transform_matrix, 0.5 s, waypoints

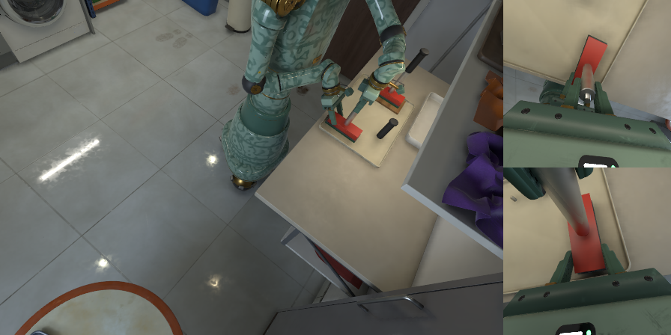R 358 -40 898, 62 6 -78, 10 -99 1, 50. L 401 -37 1005, 0 0 -100, 26 -97 0, 24. Base. Camera 509 -954 1742, -23 46 -86, 71 68 18
right matrix: 0.779 0.102 0.618 0.358 0.083 -0.995 0.059 -0.040 0.621 0.005 -0.784 0.898; gripper: 0.050
left matrix: 0.966 0.260 -0.003 0.401 0.260 -0.966 0.001 -0.037 -0.002 -0.002 -1.000 1.005; gripper: 0.024
base: 0.000 0.000 0.000

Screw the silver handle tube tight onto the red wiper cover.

right matrix: 0.784 0.107 0.612 0.358 0.083 -0.994 0.068 -0.041 0.615 -0.002 -0.788 0.896; gripper: 0.040
left matrix: 0.791 -0.612 0.000 0.401 -0.612 -0.791 0.003 -0.037 -0.001 -0.003 -1.000 1.003; gripper: 0.014
base: 0.001 0.000 0.000
